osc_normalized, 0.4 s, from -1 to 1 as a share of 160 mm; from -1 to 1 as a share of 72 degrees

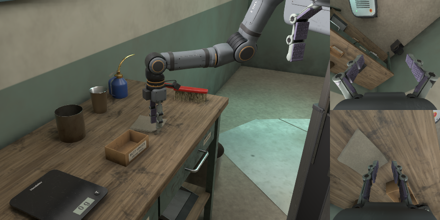R 461 -314 51, 1 0 -100, -17 99 0, 36. L 402 338 455, 0 0 -100, 0 100 0, 106. Camera 742 658 599, -28 -85 -44, -95 31 0

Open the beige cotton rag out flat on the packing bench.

[-0.001, 0.004, 0.002, 0.000, 0.000, 0.000, 0.31, 0.001, -0.002, 0.000, 0.000, 0.000, 0.000, -1.00]
